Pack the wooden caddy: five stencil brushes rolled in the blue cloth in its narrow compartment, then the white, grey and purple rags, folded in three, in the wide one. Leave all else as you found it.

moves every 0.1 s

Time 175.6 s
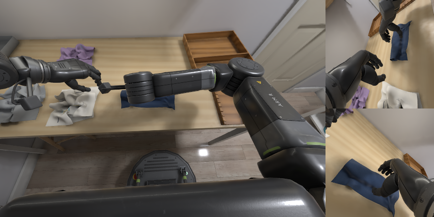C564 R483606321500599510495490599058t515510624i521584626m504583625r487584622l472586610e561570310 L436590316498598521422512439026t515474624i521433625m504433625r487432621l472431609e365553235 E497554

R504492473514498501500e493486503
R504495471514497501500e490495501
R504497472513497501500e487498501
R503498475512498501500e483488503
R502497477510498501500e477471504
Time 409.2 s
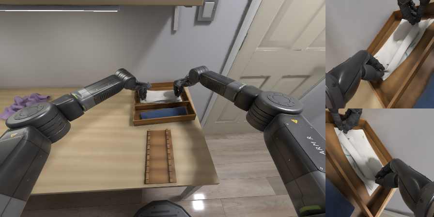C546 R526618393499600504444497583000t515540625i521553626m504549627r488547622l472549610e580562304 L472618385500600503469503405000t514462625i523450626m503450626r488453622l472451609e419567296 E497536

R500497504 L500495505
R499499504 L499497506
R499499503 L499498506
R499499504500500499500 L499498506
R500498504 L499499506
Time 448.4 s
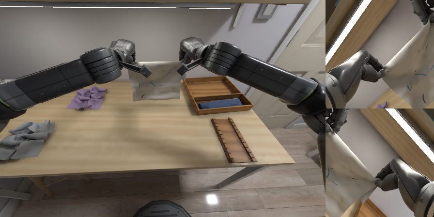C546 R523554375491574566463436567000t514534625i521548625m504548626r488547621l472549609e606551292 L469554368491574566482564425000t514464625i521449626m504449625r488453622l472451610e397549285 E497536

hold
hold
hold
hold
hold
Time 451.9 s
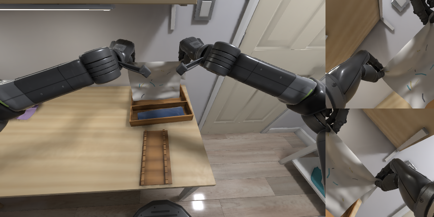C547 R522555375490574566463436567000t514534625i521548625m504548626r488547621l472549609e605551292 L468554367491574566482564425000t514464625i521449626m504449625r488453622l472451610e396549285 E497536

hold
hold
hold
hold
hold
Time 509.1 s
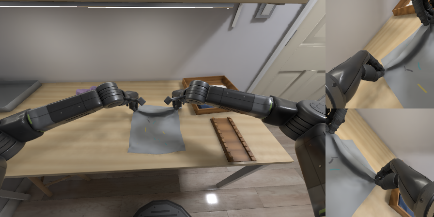C546 R520610357499600510468490594000t515538625i522550625m503548626r487547622l472549609e600562295 L466610354499599510480510402000t515462625i521453624m504451626r488453622l472451609e394568282 E497536

R501469500510499501500e506489497 L500470498510499501500
R501464500512498501500e508490496 L501465497512499501500
R501458501513498501500e509489495 L501459498514499501500
R500455502515497501500e507488495 L500455499514499501500
R500454505515498501500 L500454501514499501500
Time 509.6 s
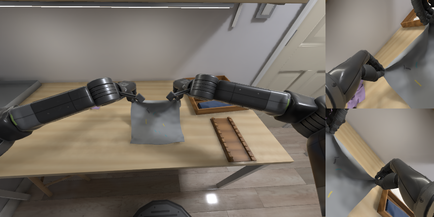C547 R520594359498596528466473590000t515538625i522550625m503548626r487547622l472549609e604556293 L466595354497596528481527406000t515462625i521453624m504450626r488453622l472451609e392563281 E497536

R500455507515498501500 L500454504515499502500
R500456511513498501500 L500456508514499502500
R500456514513498501500 L500457511513499502500e503486504
R499458517512498502500e498489501 L499458514512498501500
R499460517512498502500e498489501 L499459514512498501500
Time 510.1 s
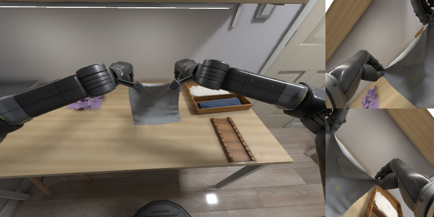C546 R520571366494586551463451579000t515538625i522550625m503548626r487547622l472549609e605551293 L465571360494586551482549415000t515462625i521453624m504450626r488453622l472451609e392556282 E497536

R499464516511498501500 L499463513511498501500
R500467515510499501500 L499467512510499501500
R499473512508499501500 L500473510508499501500
R499476510507499501500 L500476509507499501500
R499481508506499501500 L500480506506499501500
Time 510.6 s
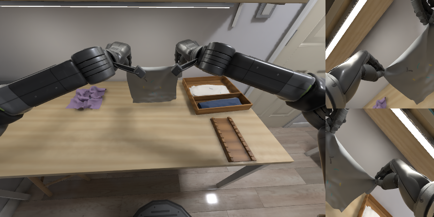C547 R519556373491577563462439570000t515538625i522550625m503548626r487547622l472549609e604548293 L465556366491577563483561423000t515461624i521453624m504450626r488453622l472451609e395553284 E497536

R500485506505500501500 L500485504
R500491503 L500491502503500500500
R500495500501500500500
hold
hold
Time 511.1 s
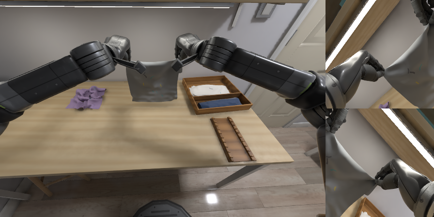C547 R519552375491574566463436567000t515538625i522550625m503548626r487547622l472549609e603547293 L465552368491574566483565426000t515461624i521453624m504450626r488453622l472451609e396552284 E497536

hold
hold
hold
L499499499
hold
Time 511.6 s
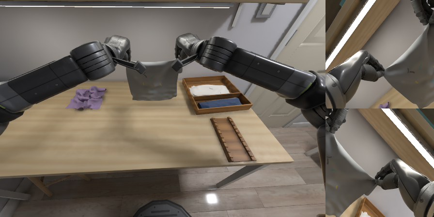C547 R519552375491574566463436567000t515538625i522550625m503548626r487547622l472549609e603547293 L465552368491574566483565426000t515461624i521453624m504450626r488453622l472451609e395552284 E497536

hold
hold
hold
hold
hold
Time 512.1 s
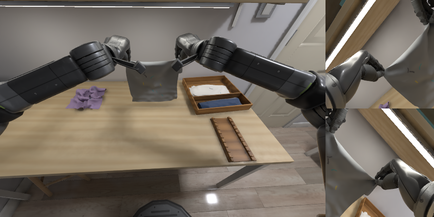C547 R519552375491574566463436567000t515538625i522550625m503548626r487547622l472549609e603547293 L465552368491574566483565426000t515461624i521453624m504450626r488453622l472451609e395552284 E497536

hold
hold
hold
hold
hold
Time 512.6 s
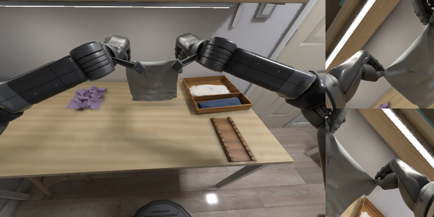C547 R519552375491574566463436567000t515538625i522550625m503548626r487547622l472549609e603547293 L465552368491574566483565426000t515461624i521453624m504450626r488453622l472451609e395552284 E497536

hold
hold
hold
hold
hold
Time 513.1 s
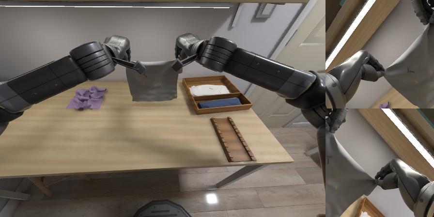C547 R519552375491574566463436567000t515538625i522550625m503548626r487547622l472549609e603547293 L465552368491574566483565426000t515461624i521453624m504450626r488453622l472451609e395552284 E497536

hold
R501498499
R503495499502500500500 L503494499501500500500
R506490499503500500500 L506489498503500501500
R508487499504500501500 L509485498504500501500e506492504
R509487499504500501500 L509485498504500501500
R508490499503500501500 L507487499503500500500
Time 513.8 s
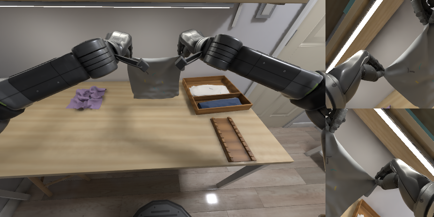C546 R522548376490571570463432564000t515538625i522550625m503548626r487547622l472549609e605547292 L467547368490571569482567428000t515461624i521453624m504450626r488453622l472451609e397550285 E497536

R506492499503500500500 L505490499503500500500
hold
L501497499
hold
hold
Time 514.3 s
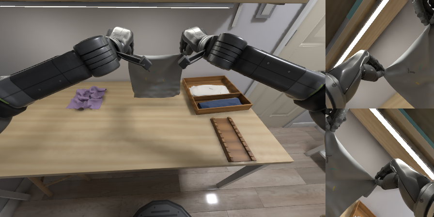C546 R523546376490569571463431562000t515538625i522550625m503548626r487547622l472549609e606547291 L469545368490569571482569430000t515461624i521453624m504450626r488453622l472451609e398549286 E497536

hold
hold
hold
hold
hold
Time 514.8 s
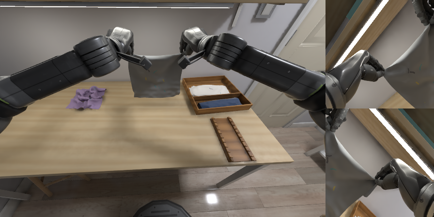C546 R523546376490569571463431562000t515538625i522550625m503548626r487547622l472549609e606547291 L469545368490569571482569430000t515461624i521453624m504450626r488453622l472451609e398549286 E497536

B501496500
L500498499 B502488500
B504478501
B505467501
B507457500
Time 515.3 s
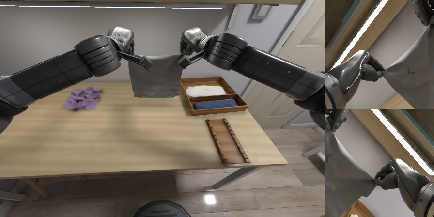C546 R524546376490569571463431562000t515538625i522550625m503548626r487547622l472549609e605547291 L470545368490569571482569430000t515461624i521453624m504450626r488453622l472451609e398549286 E497536

B509449500
B510442501
B511437501
B511433501
B512432501
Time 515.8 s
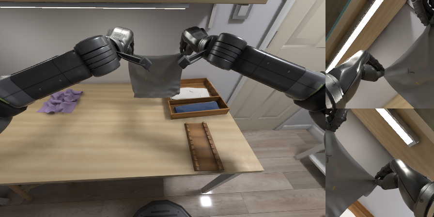C547 R523546376490569571463431562000t515538625i522550625m503548626r487547622l472549609e603547290 L469545368490569571482569430000t515461624i521453624m504450626r488453622l472451609e395549286 E497536

B512431501
B512432501
B511435501
B510440501
B509445500
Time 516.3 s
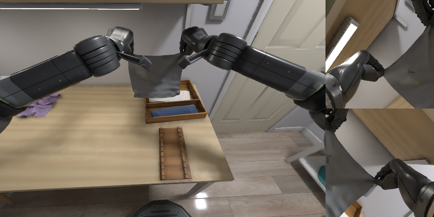C547 R523546376490569571463431562000t515538625i522550625m503548626r487547622l472549609e603547290 L469545368490569571482569430000t515461624i521453624m504450626r488453622l472451609e395549285 E497536

B508453500
B507462500
B505471501
B503481501
hold
